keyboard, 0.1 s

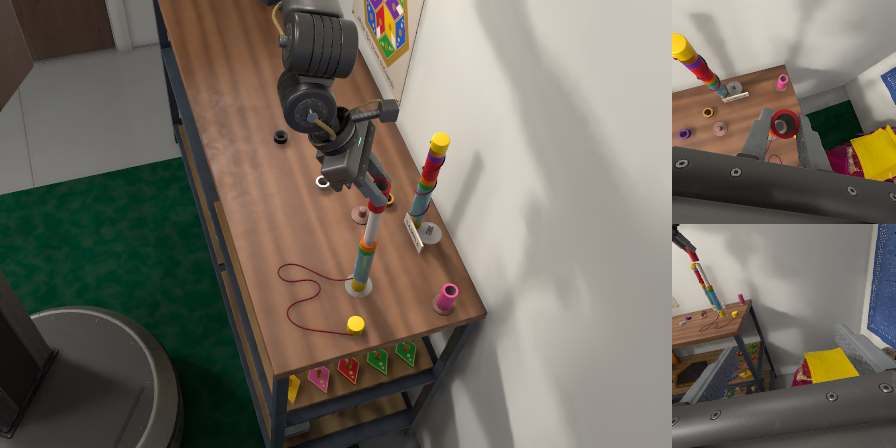R -304 1054 133, 95 13 29, 30 -2 -95, 110. L 144 903 642, 58 80 -12, -19 0 -98, 28. Base. Camera 1218, 7 84 54, 100 -8 0

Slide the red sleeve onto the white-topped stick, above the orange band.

L> f10 x2
